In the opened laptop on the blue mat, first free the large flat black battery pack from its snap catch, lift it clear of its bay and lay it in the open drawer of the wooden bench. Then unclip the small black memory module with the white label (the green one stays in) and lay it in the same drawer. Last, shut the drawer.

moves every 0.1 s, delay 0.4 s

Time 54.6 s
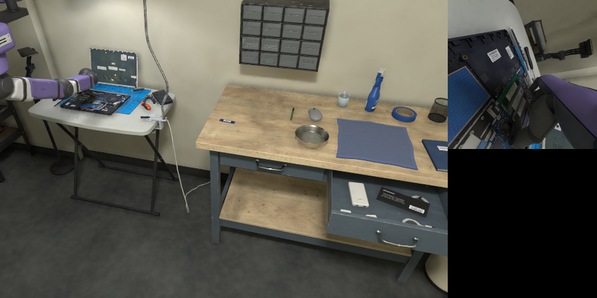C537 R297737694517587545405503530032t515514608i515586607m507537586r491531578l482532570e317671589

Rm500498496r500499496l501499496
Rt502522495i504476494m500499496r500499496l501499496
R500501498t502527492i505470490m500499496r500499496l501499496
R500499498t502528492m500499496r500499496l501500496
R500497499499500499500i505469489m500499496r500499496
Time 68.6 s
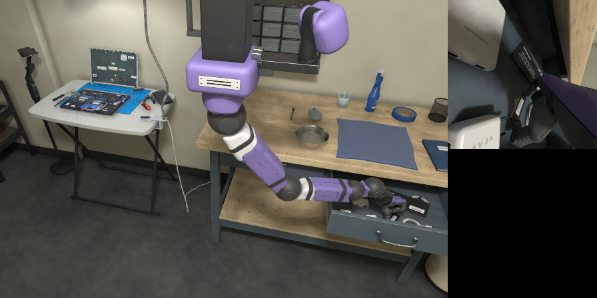C537 R671757472532588464573502569030t514515613i515588612m507532570r492529564l482531556e555701460

R500488500t502496501m499502507r500500506l500501507
R500486500m499501504l500501506
R500490500t499498500m500501503r500501503l500501506
Rt498499500r500501502l500501502
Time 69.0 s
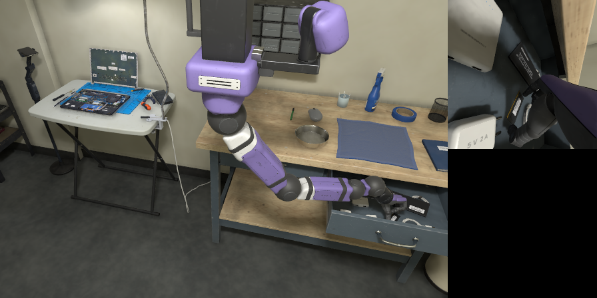C537 R671755472532588464572502569040t516507621i515591622m507534580r492530571l482531563e555701460

Rl500501502
Rr499501501
R500498500t500501499i500498499
R499486497t500506492i500495493
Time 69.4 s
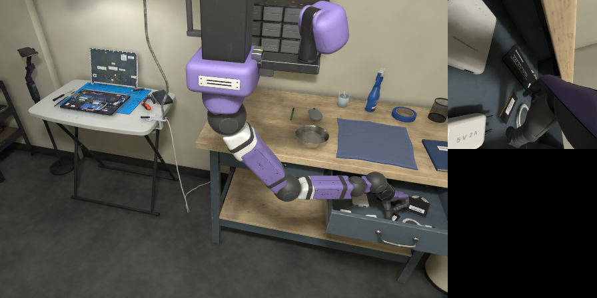C537 R671751472532588464572502569044t516504622i515591622m506536586r492530577l482532569e555701460

R498473494i500495493
R498460491i500496493
R497452489t500505492i500496493
R496447485t501506493i501496493
R494451480501501499500t501506494i501496493
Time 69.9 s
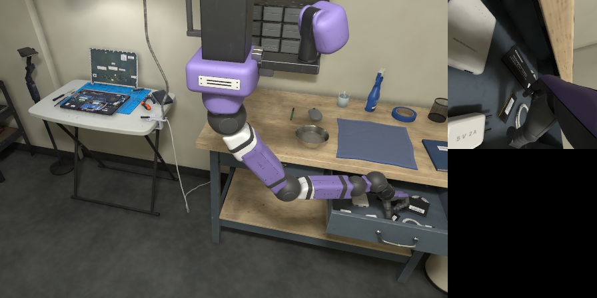C537 R670749471532588464572502569041t515506620i515588620m507536587r491531578l482532570e554701460

R488469467505505496500t501505497i501496495
R480490456509509494500t501505498i501495497
R471507451512511493500t500504498i500495499
R468512454513511492500t500504498i500496499
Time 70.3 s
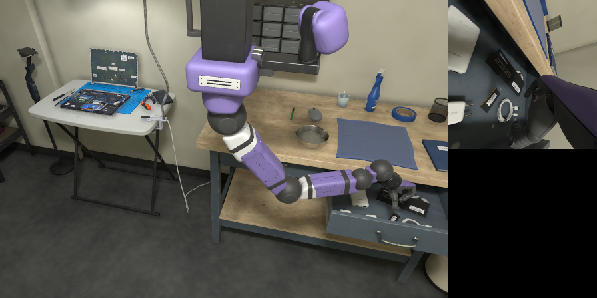C537 R669730467532588464572502569030t516514609i515582611m507536587r491531578l481532570e555701457

R464513459514510492500t501504498i501495499
R460511463514510492500t501504499i501495500
R456509469515509492500t501504499i501495500
R453506476516509492500t500504500i500495500
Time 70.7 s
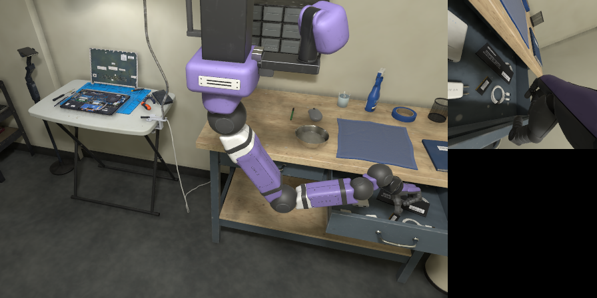C537 R662723451536588470579489560021t517520606i516577606m507536587r491531578l481532570e548705448

R452503483516508493500i500495500
R451501489516507493500t500502500i500495500
R451499495516506493500t500502500i501495500
R452501499516505494500t500503500i501495499
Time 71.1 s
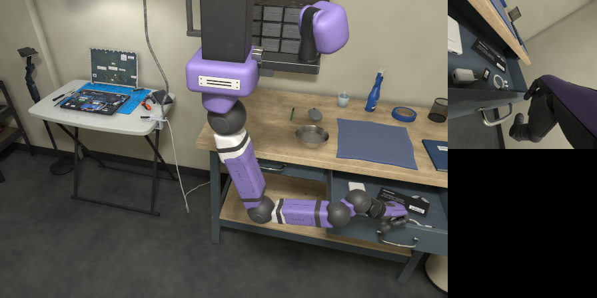C537 R646727436543589483584468544014t517525604i517571605m507536587r491531578l481532570e529713445

R462517502514504494500t500503500i501495499
R475535502511503494500t500503500i500495499
R488549502506501495500t500503500i500495499
R497555499502500496500t500503500i500495499
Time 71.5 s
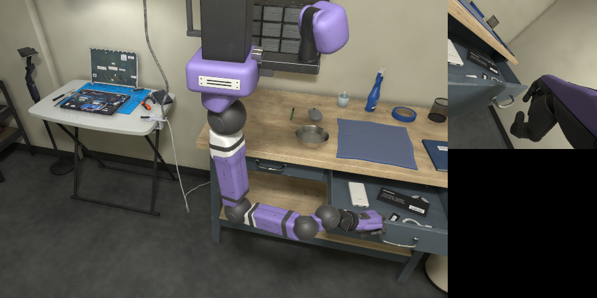C537 R625727432551586498583451525007t517528604i518565605m507536587r491531578l481532570e510717450

R502556498500500496500t500504500i501495499
R503554501500499496500t500504500i501495499
R504543510500497497500t500504500
R507529519500495498500t500504500
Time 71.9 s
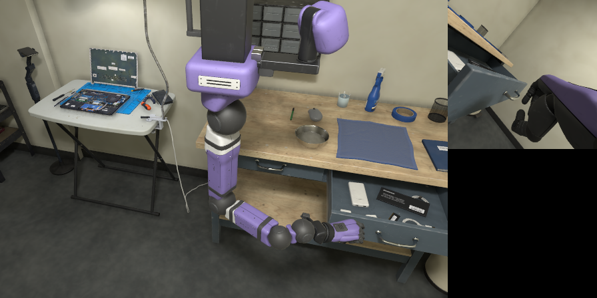C537 R613739433559581509579441513001t517532604i519559604m507536587r491531578l481532570e498718460

R509516526500494499500t500504500
R509507530500493500500t501504500
R508501528500493501500t501504500
R507500524500494501500t500504499
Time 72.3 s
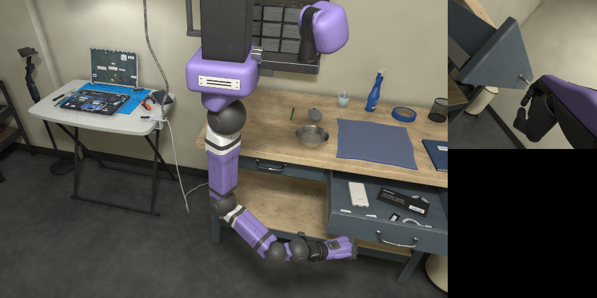C537 R615760434563577511576436514000t517536604i520553603m507536587r491531578l481532570e499718459

R507500523500494500500
R507500525501493500500t500499499i500499499
R511500538500491500500t501501498i501498498m500499497r500499497l501499498
R515500551499489500500m500498496r501499496l501499496
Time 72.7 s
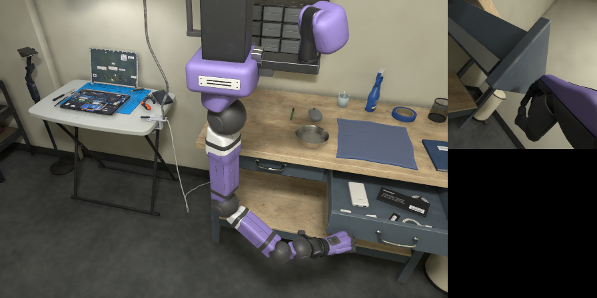C537 R618765446562577517574436521000t518540605i520553603m507536587r491531578l481532570e501718457

R516501556499488501500m500498496r501499496l502499496
R516501554498487501500t500503498m500499496r500499496l501500497
R515500554498487501500m500499496r500499496l501500497
R515501555498488501500r500499496
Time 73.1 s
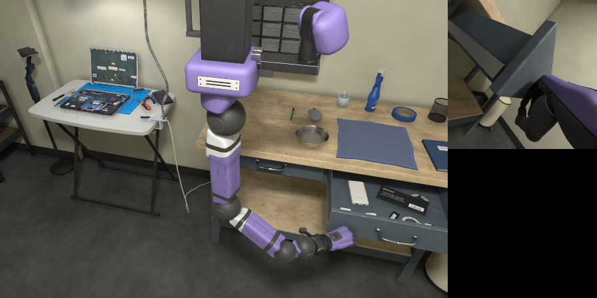C537 R621765453561576523571435526000t517540605i520551602m507536586r491531578l482532570e503718455

R515501556498488501500r500500497
R515501556498489501500m500500499
R515500555498490500500i500500499m500500499r500500498
R515500555498490500500t500502499
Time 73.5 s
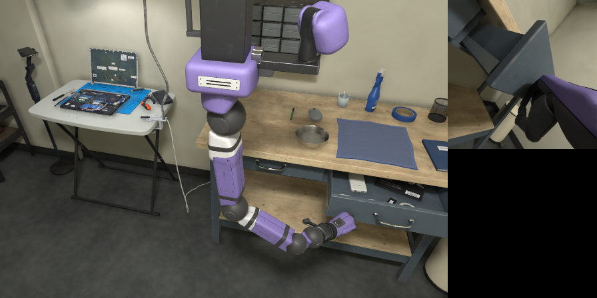C537 R626765472556576533566435537000t517540604i520551602m507534581r492530573l482531565e510718453

R515500553498490501500i500501499
R514500549497491501500
R511500541497493501500
R509500532498495501500
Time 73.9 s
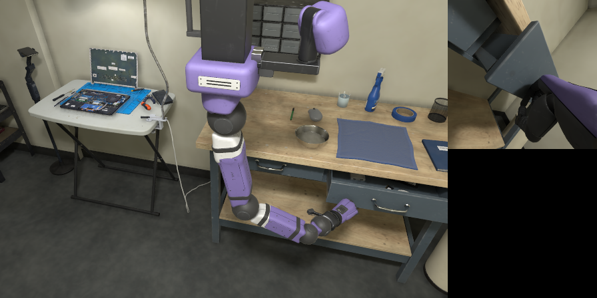C537 R632765491551575541560434546000t517540604i520551602m507534579r492530571l483531564e520716453

R505500520
hold
hold
R502500508
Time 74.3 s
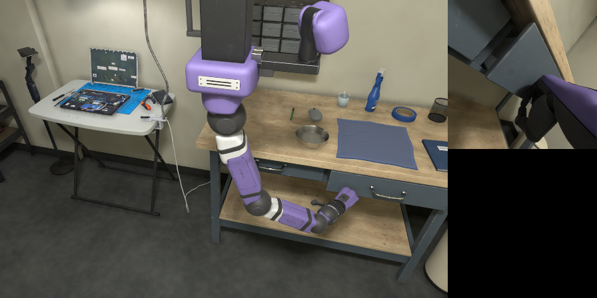C537 R637765508546576546554435553000t517540604i520551601m507534579r492530571l483531563e531713456

R502500510498499500500
R503500512
R503500514
R504500515
